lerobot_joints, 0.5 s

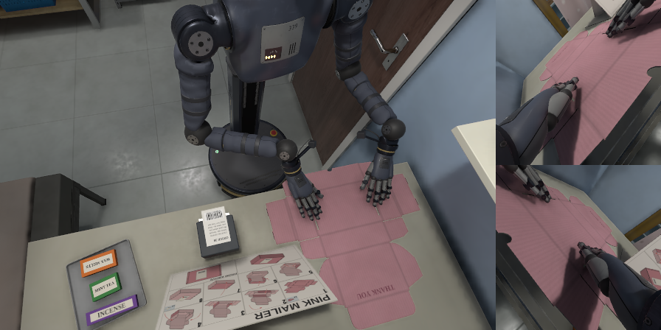R joints 13 14 -52 104 -10 -69 45, 458 -3 801, 9 2 -100, 97 21 9, 29, tips 56 104 75, 26 141 100, 5 154 101, -18 145 97, -40 123 85. L joints 0 22 0 100 41 -61 -28, 497 265 801, 8 -5 -100, -88 47 -10, 29, tips 55 -104 74, 26 -141 100, 4 -154 101, -18 -145 97, -40 -123 85. Torso joints 759. Base. Camera 634 -320 1739, -35 17 -92, 36 93 4
{"right_j1.pos": 13.3, "right_j2.pos": 14.0, "right_j3.pos": -51.7, "right_j4.pos": 103.7, "right_j5.pos": -9.5, "right_j6.pos": -69.1, "right_j7.pos": 44.8, "right_grip.pos": 30, "right_thumb_x.pos": 55.7, "right_thumb_y.pos": 103.6, "right_thumb_z.pos": 74.9, "right_index_x.pos": 26.4, "right_index_y.pos": 141.0, "right_index_z.pos": 100.1, "right_middle_x.pos": 4.5, "right_middle_y.pos": 154.1, "right_middle_z.pos": 101.1, "right_ring_x.pos": -17.6, "right_ring_y.pos": 144.6, "right_ring_z.pos": 97.1, "right_little_x.pos": -39.8, "right_little_y.pos": 123.3, "right_little_z.pos": 85.0, "left_j1.pos": -0.4, "left_j2.pos": 22.0, "left_j3.pos": 0.3, "left_j4.pos": 100.2, "left_j5.pos": 41.2, "left_j6.pos": -60.7, "left_j7.pos": -28.1, "left_grip.pos": 30, "left_thumb_x.pos": 54.9, "left_thumb_y.pos": -104.0, "left_thumb_z.pos": 74.5, "left_index_x.pos": 26.2, "left_index_y.pos": -141.1, "left_index_z.pos": 100.0, "left_middle_x.pos": 3.7, "left_middle_y.pos": -154.0, "left_middle_z.pos": 101.0, "left_ring_x.pos": -17.6, "left_ring_y.pos": -144.5, "left_ring_z.pos": 97.1, "left_little_x.pos": -39.8, "left_little_y.pos": -123.3, "left_little_z.pos": 85.0, "t1.pos": 759.0, "forward.pos": 0.0, "left.pos": 0.0, "turn_left.pos": 0.0}

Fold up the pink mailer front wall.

{"right_j1.pos": 13.2, "right_j2.pos": 14.0, "right_j3.pos": -51.8, "right_j4.pos": 102.8, "right_j5.pos": -9.4, "right_j6.pos": -68.4, "right_j7.pos": 44.9, "right_grip.pos": 30, "right_thumb_x.pos": 55.8, "right_thumb_y.pos": 103.6, "right_thumb_z.pos": 74.8, "right_index_x.pos": 26.4, "right_index_y.pos": 144.0, "right_index_z.pos": 96.1, "right_middle_x.pos": 4.3, "right_middle_y.pos": 152.2, "right_middle_z.pos": 103.6, "right_ring_x.pos": -17.6, "right_ring_y.pos": 144.6, "right_ring_z.pos": 97.1, "right_little_x.pos": -39.8, "right_little_y.pos": 123.7, "right_little_z.pos": 85.3, "left_j1.pos": -0.4, "left_j2.pos": 21.9, "left_j3.pos": 0.0, "left_j4.pos": 99.3, "left_j5.pos": 41.2, "left_j6.pos": -60.3, "left_j7.pos": -28.5, "left_grip.pos": 30, "left_thumb_x.pos": 54.7, "left_thumb_y.pos": -103.9, "left_thumb_z.pos": 74.5, "left_index_x.pos": 27.2, "left_index_y.pos": -144.2, "left_index_z.pos": 96.0, "left_middle_x.pos": 3.9, "left_middle_y.pos": -153.0, "left_middle_z.pos": 102.3, "left_ring_x.pos": -17.7, "left_ring_y.pos": -144.5, "left_ring_z.pos": 97.0, "left_little_x.pos": -39.7, "left_little_y.pos": -123.7, "left_little_z.pos": 85.3, "t1.pos": 758.5, "forward.pos": 0.0, "left.pos": 0.0, "turn_left.pos": 0.0}
